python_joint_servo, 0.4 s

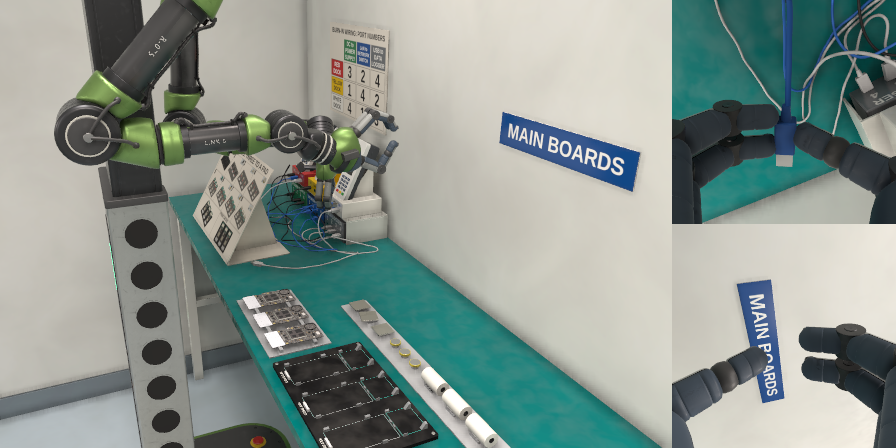R joints 1 -51 142 -1 -30 2, 388 -226 1264, 98 -4 20, -20 1 98, 21, tips 0 -20 129, 12 18 131, -12 19 131. L joints -17 -13 105 -39 -80 -105, 403 195 960, 0 0 -100, 57 82 0, 9, tips 0 14 128, 12 -12 130, -12 -11 130. Torso joints 842. Base. Camera -188 -1289 1557, 36 85 -38, 92 -38 0
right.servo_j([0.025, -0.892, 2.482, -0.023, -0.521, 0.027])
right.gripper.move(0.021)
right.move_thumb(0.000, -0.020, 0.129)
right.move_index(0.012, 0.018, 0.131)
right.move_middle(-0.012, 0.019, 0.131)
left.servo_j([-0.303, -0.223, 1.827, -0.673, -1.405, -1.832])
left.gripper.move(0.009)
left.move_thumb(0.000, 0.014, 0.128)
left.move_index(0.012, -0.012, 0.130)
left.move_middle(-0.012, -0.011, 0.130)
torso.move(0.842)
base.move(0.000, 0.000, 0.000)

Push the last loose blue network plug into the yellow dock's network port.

left.servo_j([-0.300, -0.223, 1.828, -0.670, -1.403, -1.835])
left.gripper.move(0.000)
left.move_thumb(0.000, 0.010, 0.126)
left.move_index(0.012, -0.008, 0.128)
left.move_middle(-0.012, -0.007, 0.128)
base.move(0.000, 0.011, 0.000)
